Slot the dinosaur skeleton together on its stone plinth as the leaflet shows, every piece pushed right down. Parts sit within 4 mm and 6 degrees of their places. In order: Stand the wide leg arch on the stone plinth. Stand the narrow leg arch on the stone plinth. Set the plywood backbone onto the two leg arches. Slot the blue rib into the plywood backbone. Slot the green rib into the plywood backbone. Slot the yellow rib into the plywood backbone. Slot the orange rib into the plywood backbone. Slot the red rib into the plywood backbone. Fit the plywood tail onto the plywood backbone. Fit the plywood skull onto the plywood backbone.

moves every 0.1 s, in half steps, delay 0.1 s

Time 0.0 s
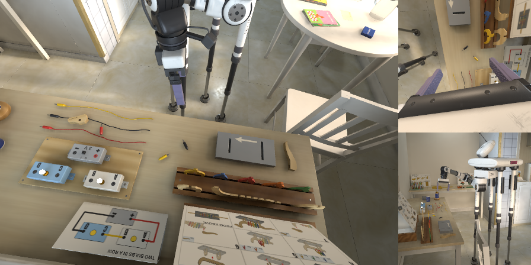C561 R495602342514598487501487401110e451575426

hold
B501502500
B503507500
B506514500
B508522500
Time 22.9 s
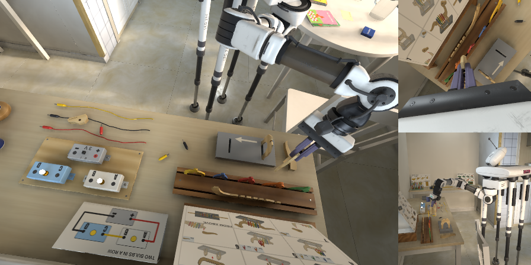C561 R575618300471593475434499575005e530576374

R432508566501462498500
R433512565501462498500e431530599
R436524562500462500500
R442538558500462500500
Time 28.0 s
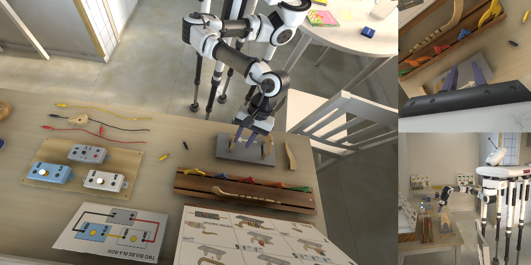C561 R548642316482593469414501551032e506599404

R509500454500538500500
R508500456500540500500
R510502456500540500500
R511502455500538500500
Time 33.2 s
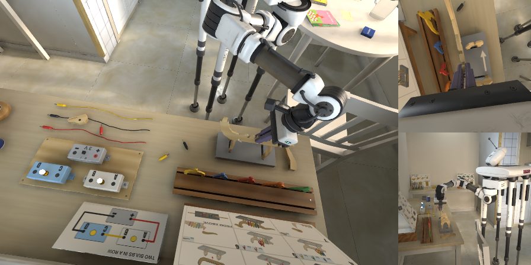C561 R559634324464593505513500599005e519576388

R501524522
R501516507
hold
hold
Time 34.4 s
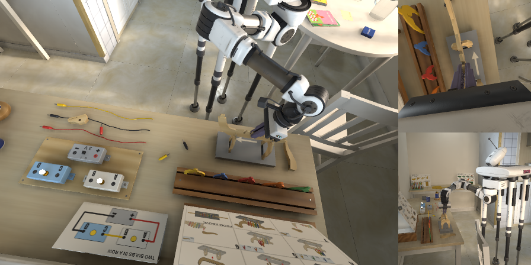C561 R560646329465594505514500599005e517582389

R500522500e498504499
R502522501
R500518500
hold
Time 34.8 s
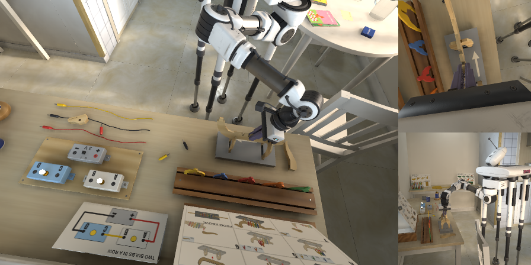C561 R560650329465594505514500599005e517583388

hold
hold
R500502500500500500517
hold
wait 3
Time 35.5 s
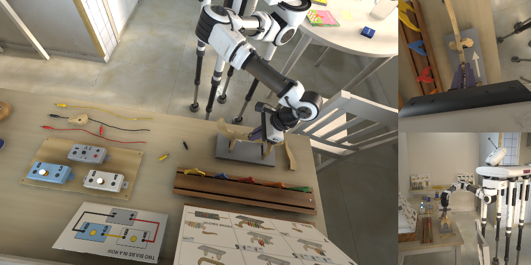C561 R560650329465594505514500599012e517583388

hold
R500496500
R500476500
R499454497
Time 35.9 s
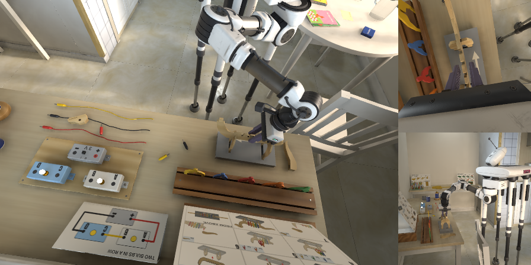C561 R560650329465594505514500599022e517583388

R493430491
R483422479501500503510e511464505
R462450453502500505500e517472492
R442488429501500507500e517494477
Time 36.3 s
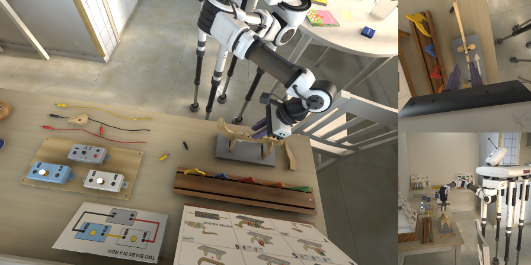C561 R557636326464593505514500599022e518578389

R433514419500500509500e517512466
R433522419500500509500e519518462
R436532422500500509500e520526459
R439544425500500509500e520530459
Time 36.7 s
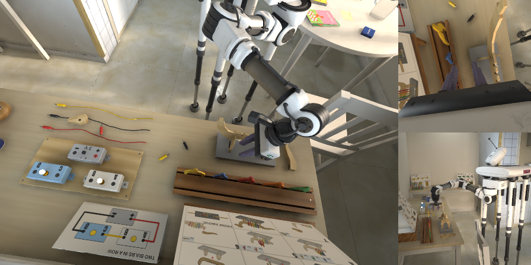C561 R544638309459591507514499599032e522579383

R447556436500498509500
R459562449499498506500
R476564470
R489564486498498504500
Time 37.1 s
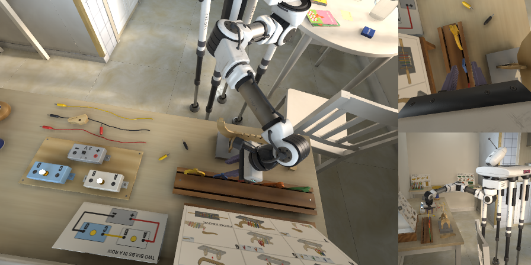C561 R534651296455589508514498599032e526588374

R498558495
R501546498e501518494
R500526500
hold
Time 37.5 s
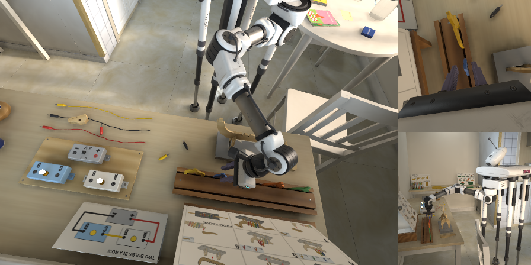C561 R533661296454588507513499599032e526592373

hold
hold
R500500500500500500468
hold
hold
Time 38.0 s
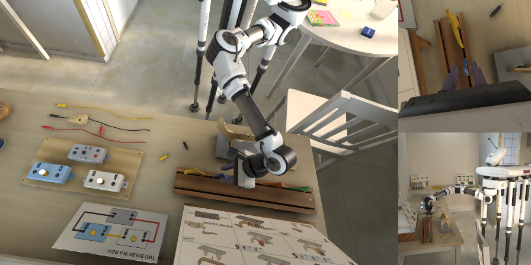C561 R533661296454588507513499599024e525592373

hold
hold
hold
R500488500
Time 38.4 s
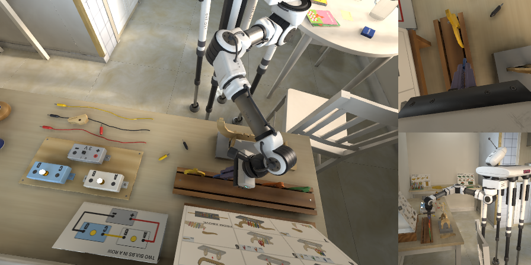C561 R533661296454588507513499599005e525592373

R500464500
R499440497500492500500
R499424497500478500500
R499420497500466500500e493450525
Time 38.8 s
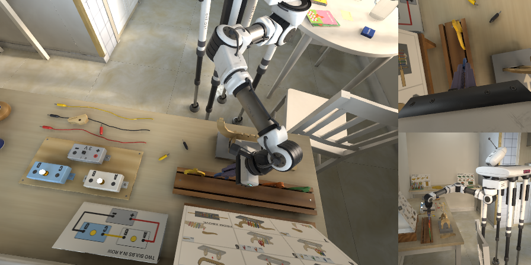C561 R533652295454589505509499600004e525589374

R500424496500462500500
R503430497500462500500
R509436500500462500500
R517442505500460500500
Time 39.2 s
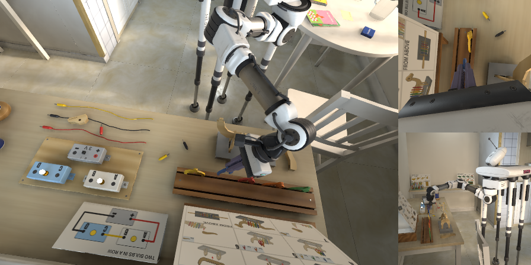C561 R534636295454589492482499598004e523580380

R526450509500460500500
R533458514502462501500e482498527
R540464518502462501500e481506524
R545470522501462498500
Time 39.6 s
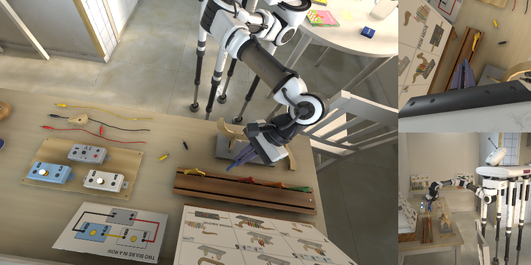C561 R540626297458588479454499589004e520576387

R551472524501462498500
R554474526500462500500
R556476527500462500500
R555476528500462500500e491492525
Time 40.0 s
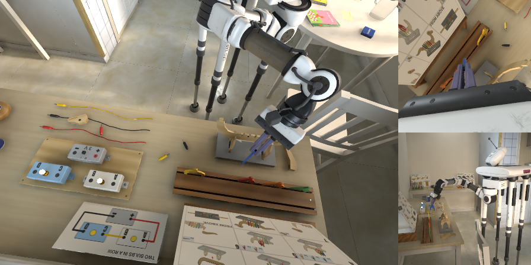C561 R550620302466588468431499572004e517576392

R555476528501462498500e492492523
R554476530501462498500
R553480534500460500500
R552486542500460500500
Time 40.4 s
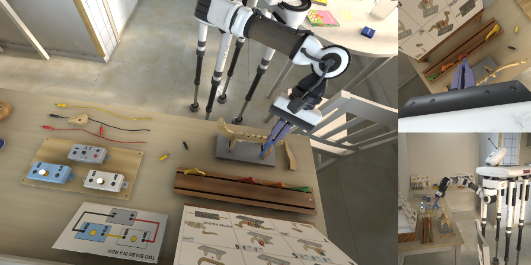C561 R563614310478588459412499547004e514575398

R548490551500462500500
R541500561501462498500e479516539
R535512570501464498500
R526534559501472498500
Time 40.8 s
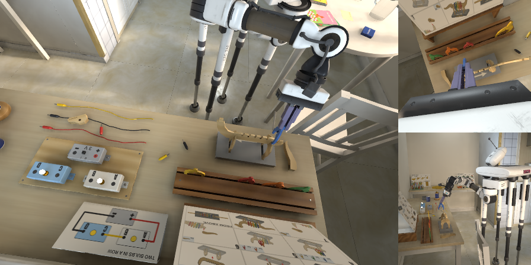C561 R571614321488588455403499524004e511578403

R513564530
R503578508502496501500e488536503
R500568500e493522501
R500540500500500500500
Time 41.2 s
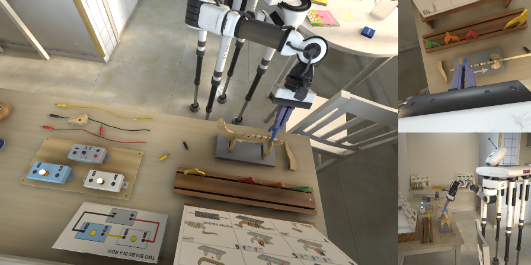C561 R574628326493589454401499514004e507586408

R502516501
hold
R500500500
hold
R500508500
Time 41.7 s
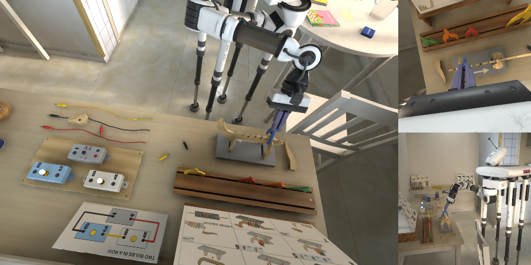C561 R574630326493589454401500514004e507587408

R502522501501500498500
R502530501
R502528501
R500526500
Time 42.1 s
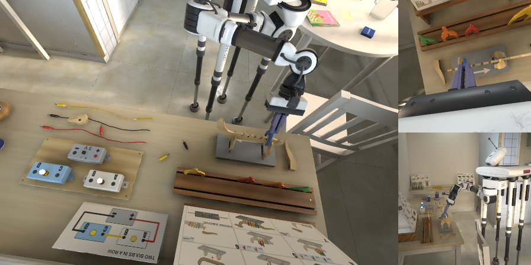C561 R574635327494589454401501514004e506590407

R500528500
R500528500
R500526500
R500522500
